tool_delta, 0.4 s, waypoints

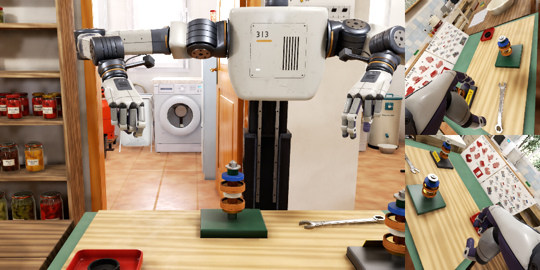R -163 197 949, -1 100 1, 53 1 -85, 15, tips 17 26 107, 17 68 108, 6 43 74, -10 41 66, -21 39 60. L 362 179 958, 0 100 0, 69 0 72, 77, tips 15 -1 124, 24 -93 126, 6 -93 126, -10 -41 66, -21 -39 59. Base. Camera 423, 0 20 98, 100 0 0

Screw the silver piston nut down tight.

R496496500500500492499t500500500i500500500m500500500r500500500l500500500 L500500500500500500501t500500500i500499500m500500500r500500500l500501499 B500500500
